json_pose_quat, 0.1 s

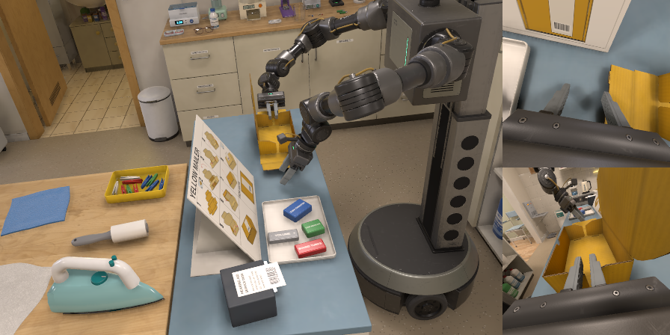R 576 -103 58, -2 97 -25, 100 2 2, 14. L 564 263 29, 54 -6 -84, -4 -100 5, 60. Base. Camera 600 1461 882, 5 -83 -56, -99 2 -11
{"right": {"position": [0.576, -0.103, 0.058], "rotation": [0.433, -0.549, -0.568, -0.434], "gripper": 0.014}, "left": {"position": [0.564, 0.263, 0.029], "rotation": [0.028, 0.959, -0.011, 0.282], "gripper": 0.060}, "base": [0.000, 0.000, 0.000]}

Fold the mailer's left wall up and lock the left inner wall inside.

{"right": {"position": [0.576, -0.106, 0.047], "rotation": [0.431, -0.556, -0.567, -0.429], "gripper": 0.016}, "left": {"position": [0.563, 0.258, 0.035], "rotation": [0.142, 0.943, 0.054, 0.297]}}
